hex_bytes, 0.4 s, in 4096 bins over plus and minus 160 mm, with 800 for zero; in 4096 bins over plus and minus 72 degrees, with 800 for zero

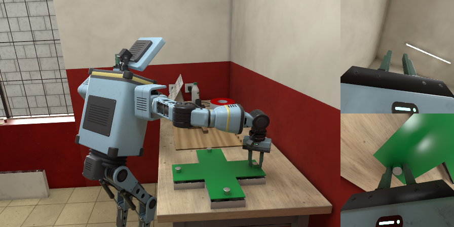R 349 572 958, 0 100 0, -91 0 41, 32. L -402 157 1885, 1 -100 8, -13 -8 -99, 30. Base. Camera 635, -1 32 95, 100 5 0

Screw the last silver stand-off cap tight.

8008007868008007FAB5C800800800800800800B9D800800800
